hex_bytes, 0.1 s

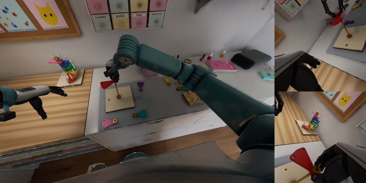R -117 342 353, -5 100 1, -64 -4 77, 15, tips 15 32 124, 24 63 125, 7 61 125. L -371 366 212, 0 100 0, -22 0 -98, 96, tips 15 12 123, 21 -106 124, 4 -106 125. Base. Head -12 52. Camera 537, 0 79 62, 100 0 0

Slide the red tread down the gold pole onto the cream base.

7FD7FE8278127EA800FF3800800800800800800800800800800800800800800800000800800800800800800800800800800800800800800
